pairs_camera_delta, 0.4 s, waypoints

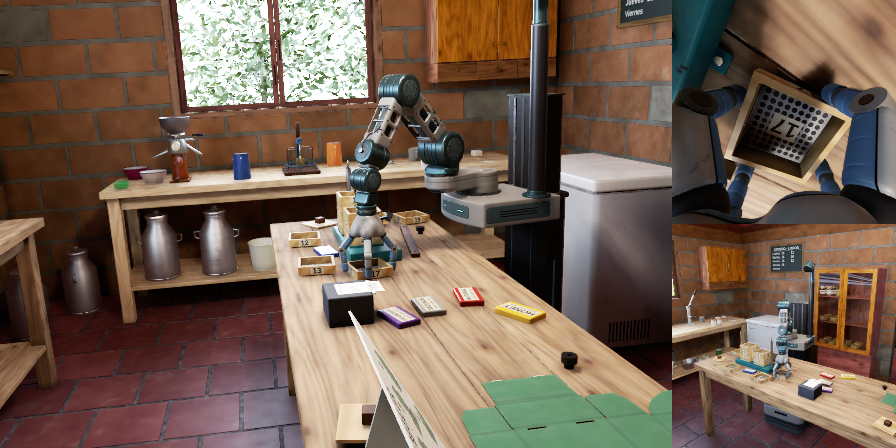R 98 125 1833, 5 97 22, -5 23 -97, 120, tips 0 -68 158, 70 0 158, 0 70 158, -69 0 158. Base. Camera 567, -5 -97 -22

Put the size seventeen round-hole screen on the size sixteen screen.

position x=+0 y=+0 z=+0 rotation rx=+0.1 ry=-0.3 rz=-0.1 grip=-18 thumb thumb_x=+0 thumb_y=+16 thumb_z=-1 index index_x=-23 index_y=+0 index_z=-1 middle middle_x=+0 middle_y=-24 middle_z=-1 ring ring_x=+24 ring_y=+0 ring_z=-1 | base forward=-1 left=+0 turn_left=+0.1
